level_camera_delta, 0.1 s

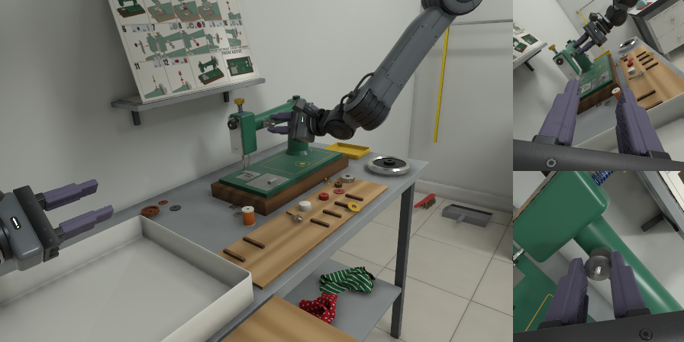R 32 249 983, -78 12 62, 23 -86 46, 25. L -260 223 491, 68 0 74, 53 69 -49, 38. Base. Camera 449, -3 36 93, 100 7 0

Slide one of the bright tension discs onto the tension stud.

R493500508503503504495 L500500500
